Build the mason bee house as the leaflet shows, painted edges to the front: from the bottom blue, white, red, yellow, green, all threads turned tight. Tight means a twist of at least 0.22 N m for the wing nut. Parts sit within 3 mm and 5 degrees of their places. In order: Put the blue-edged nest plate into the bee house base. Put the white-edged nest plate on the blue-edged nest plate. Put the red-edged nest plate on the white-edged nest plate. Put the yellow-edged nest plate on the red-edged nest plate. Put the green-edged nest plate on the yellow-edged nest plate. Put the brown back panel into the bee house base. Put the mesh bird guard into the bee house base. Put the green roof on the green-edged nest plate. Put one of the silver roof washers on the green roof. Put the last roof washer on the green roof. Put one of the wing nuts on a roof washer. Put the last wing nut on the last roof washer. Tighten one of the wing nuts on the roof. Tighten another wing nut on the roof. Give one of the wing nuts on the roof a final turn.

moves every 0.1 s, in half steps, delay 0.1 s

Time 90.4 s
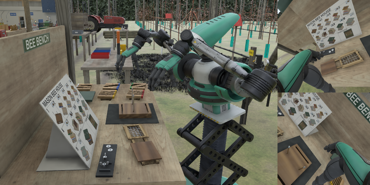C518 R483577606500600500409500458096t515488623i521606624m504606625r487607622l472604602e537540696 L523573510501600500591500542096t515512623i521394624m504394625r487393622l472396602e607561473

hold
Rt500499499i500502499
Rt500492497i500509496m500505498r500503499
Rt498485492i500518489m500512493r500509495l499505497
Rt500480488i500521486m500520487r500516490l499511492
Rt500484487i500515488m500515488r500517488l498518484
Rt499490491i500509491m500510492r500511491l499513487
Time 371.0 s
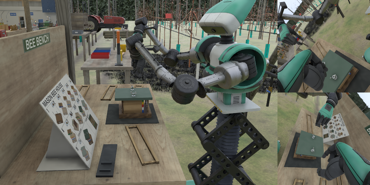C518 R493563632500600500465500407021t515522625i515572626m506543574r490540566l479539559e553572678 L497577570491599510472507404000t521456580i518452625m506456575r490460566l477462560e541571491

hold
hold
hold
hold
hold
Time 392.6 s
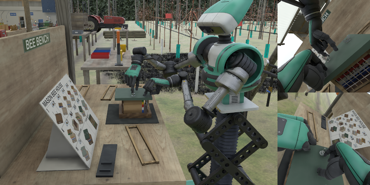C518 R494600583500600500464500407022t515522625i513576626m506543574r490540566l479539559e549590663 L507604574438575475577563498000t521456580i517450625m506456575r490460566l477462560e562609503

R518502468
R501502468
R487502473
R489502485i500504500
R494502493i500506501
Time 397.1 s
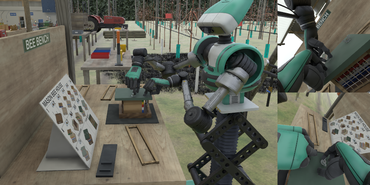C518 R493601575501600500465500406017t515523625i516566625m506543574r490540566l479539559e545589657 L508604574438574475577564498000t521456580i517449625m506456575r490460566l477462560e562609503

R478500527i498508501
R489500532
R501500533i499500500
R504498521i500497500
R498496506i500493500
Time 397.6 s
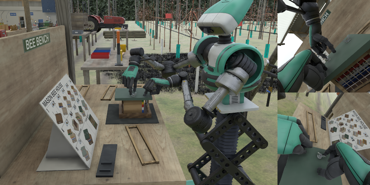C518 R490601582500600500465500406024t515523625i514580626m506543574r490540566l479539559e547588660 L508604574438575475577564498000t521456580i517449625m506456575r490460566l477462560e562609503

R493484495i500490499
R494468493i501489499
R497468497i501490499
Ri500497500
Ri500501500
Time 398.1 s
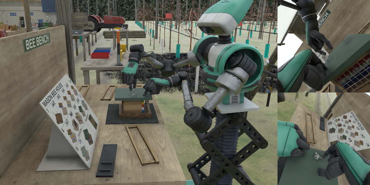C518 R490595581500600500465500406019t515522625i515569625m506543574r490540566l479539559e544586659 L508604574438574475577564498000t521456580i517449625m506456575r490460566l477462560e562609503

hold
hold
R499504493i500501500
R500508480
R500518480
R499530491
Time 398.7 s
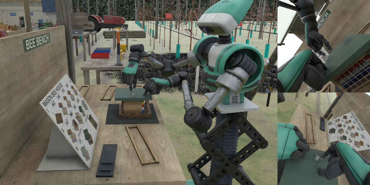C518 R490596578500600500465500406019t515523625i515571625m506543574r490540566l479539559e544587657 L508604574438574475577564498000t521456580i517449625m506456575r490460566l477462560e562609503

R497528507
R494514524 Li500503499
R498502530
R508500527
R517502522i500494500
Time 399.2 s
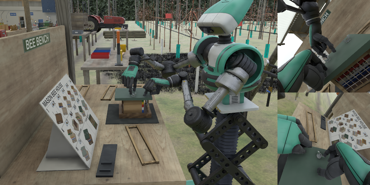C518 R490600582500600500465500406023t515523625i515578626m506543574r490540566l479539559e547588661 L508604574438575475577564498000t521456580i517449625m506456575r490460566l477462560e562609503

R524502515i500491499
R527502503i501488499
R529504488i503485498 L497514497
R530504476i503483498
R529504467i503484498
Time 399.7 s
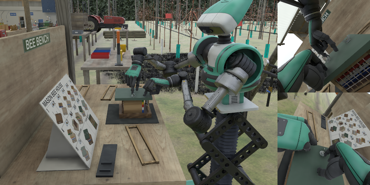C518 R494600583499600500463499407022t515523625i513576625m506543574r490540566l479539559e549589663 L507604574438575475577563498000t521456580i517451625m506456575r490460566l477462560e562609503

R518502462501494498500i503487498 Li500501499
R511504459i503489498 L499514497
R504504465 L499512497i499499500
R496502474i502498500 Li499499500
R489502485i501503501
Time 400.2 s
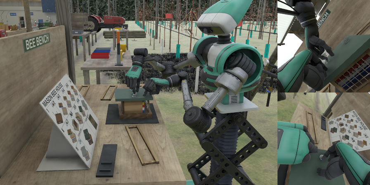C518 R493601577499600500463500407013t515523625i516559623m506543574r490540566l479539559e546589658 L507604574438575475577563498000t521456580i517450625m506456575r490460566l477462560e562609503

R482500497i500509503
R480500511i499512503
R481502525i499513503 L496514498
R489504532i498512502
R501504529 L496514498
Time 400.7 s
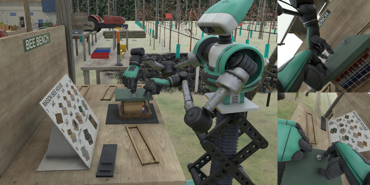C518 R490601579500600500465500406019t515523625i516569625m506543574r490540566l479539559e546588659 L508604573438575475577564498000t521456580i517449625m506456575r490460566l477462560e562609503

R505498515i499501500
R498494499
R493484491i499498500
R493470491 L496516498
R495470496i500499500 L496516498i500502499
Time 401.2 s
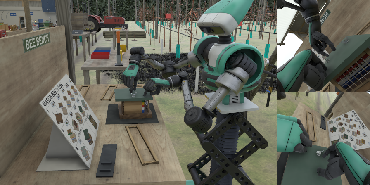C518 R490598581500600500465500406020t515523625i515572626m506543574r490540566l479539559e545587659 L508604573438575475577564498000t521456580i517448626m506456575r490460566l477462560e562609503

R498486499
hold
hold
R499500497
R506500485 Li500503499
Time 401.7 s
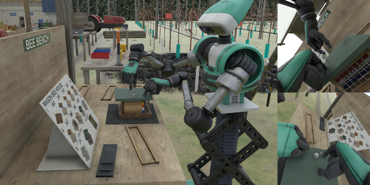C518 R490595581500600500465500406020t515523625i515572626m506543574r490540566l479539559e544586658 L508604574438574475577564498000t521456580i517448626m506456575r490460566l477462560e562609503

R512502472
R515506469
R513512473
R507526483 Li500504498
R498534495
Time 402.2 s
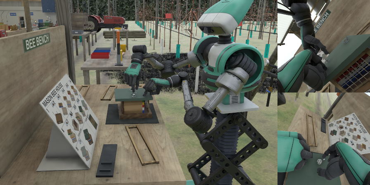C518 R493598574500600500465500406020t515523625i515572626m506543574r490540566l479539559e544588656 L508604573438574475577564498000t521456580i517448626m506456575r490460566l477462560e562609503

R485524505
R476510511
R478502521
R486500529 Li500505498
R492500536
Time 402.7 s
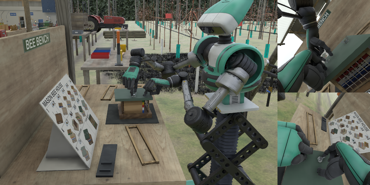C518 R491601577500600500466500406023t515523625i517577627m506543574r490540566l479539559e545589657 L508604573438574475577564498000t521456580i516448626m506456575r490460566l477462560e562609503

R499502539i498493499
R508504534i498487498
R515502526i498480498
R521502513i499474497 Li501506498
R523502501i499470497
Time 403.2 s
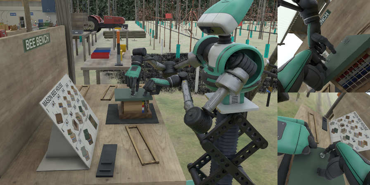C518 R494601581499600499466499406027t515522625i514586626m506543574r490540566l479539559e548590662 L507604573438574476577564498000t521456580i517449625m506456575r490460566l477462560e562609503

R521504487i501470496
R519502480i504468495
R510504476i504469494 L499516497
R493500480i503481494 L499514497
R493496491i500496498
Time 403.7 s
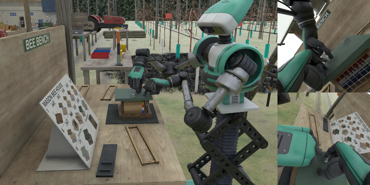C518 R497601576500600500465500406011t515523625i517553620m506543574r490540566l479539559e547590659 L508604574438574475577564498000t521456580i517449625m506456575r490460566l477462560e562609503

R500492504i498513504
R504476510i498518506
R503466508i498515504
R501476503
R498492499
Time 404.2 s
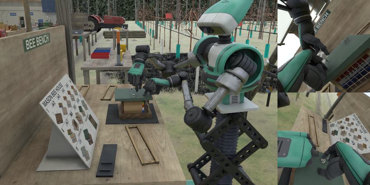C518 R498595577500600500465500406019t515523625i515570625m506544574r490540566l479539559e546588659 L508604574438574475577564498000t521456580i517449625m506456575r490460566l477462560e562609503

Ri500501500
hold
Ri500501500
Rt500496500i500506501m500500504
Rt500486502i502514502m499505523
Rt500474501i505525501m498528544 Li501506498
Rt501472498i505527498m497548543
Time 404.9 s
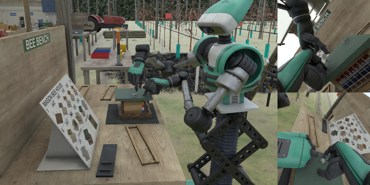C518 R497595577500600500465500406034t515514626i516581627m507545589r490540566l479539559e546588659 L508604573438574475577564498000t521456580i517449625m506456575r490460566l477462560e562609503

Rt501479497i506517498m498553526
Ri505509498m503535507
Rm503519501
Ri501502499
Rt499504501i500499500m501499500
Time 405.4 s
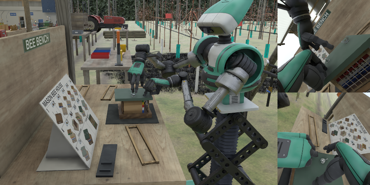C518 R497595577500600500465500406096t516488623i524605625m506604626r490540566l479539559e546588659 L508604573438574475577564498000t521456580i517449625m506456575r490460566l477462560e562609503

R484504487500482500500t499512502i500493501m500490500
R465506470500456500500t500517502i500488501m500489500
R467506471498458499500t500514501i500486501m500489500
R484504487t500510500i500489500m500489500
Rt500510500i500489500m500488500
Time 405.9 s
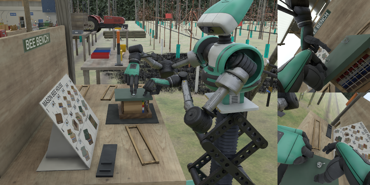C518 R492596572501600499488500401071t515505625i524591626m506592626r490540566l479539559e541586652 L507604573438575475577564498000t521456580i517449625m506456575r490460566l477462560e562609503

Rt500512500i500490500m500488500
Rt500511500i500489500m500488500
Rt500509500i500489500m500487500
Rt500509500i500489500m500493500
Rt500503500i500494500m500494500
